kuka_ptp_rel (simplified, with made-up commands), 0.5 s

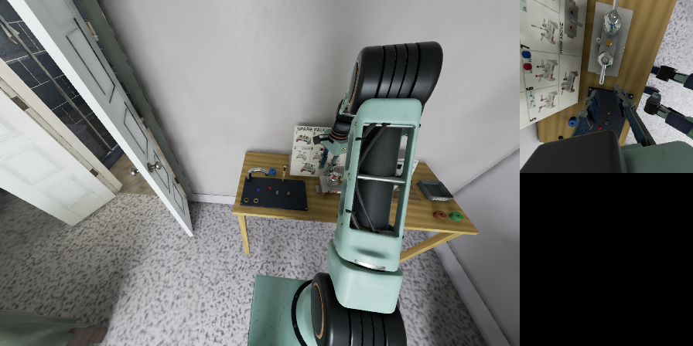R joints 1 39 -13 91 10 51 46, 566 -96 167, 0 0 -100, -89 -45 0, 34. Torso joints 299. Base. Camera -2 143 739, 66 7 -75, 10 -99 0

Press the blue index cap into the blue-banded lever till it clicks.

PTP_REL {A1 -10.95, A2 0.23, A3 2.21, A4 5.48, A5 -0.69, A6 -5.68, A7 7.18}
